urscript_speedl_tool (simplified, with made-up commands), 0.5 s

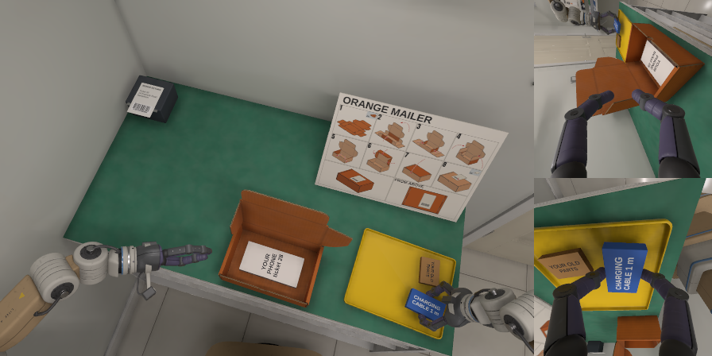R 412 1053 116, -27 95 14, -46 0 -89, 45, tips 0 -31 146, 0 31 146. L -145 899 212, 93 34 16, -34 94 -7, 26, tips 0 21 146, 0 -21 147. Base. Camera 1896, 0 91 41, 100 0 0

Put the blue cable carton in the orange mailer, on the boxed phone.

right: speedl(in_tool([-0.137, 0.031, -0.069, -0.04, -0.01, -0.16]), a=5)
right: rq_move(194)
right: set_thumb([0.000, 0.000, 0.000])
right: set_index([0.000, 0.000, 0.000])
left: speedl(in_tool([0.000, 0.000, 0.000, 0.00, 0.00, 0.00]), a=5)
left: rq_move(203)
left: set_thumb([0.000, 0.000, 0.000])
left: set_index([0.000, 0.000, 0.000])
set_base([0.000, 0.000, 0.000])
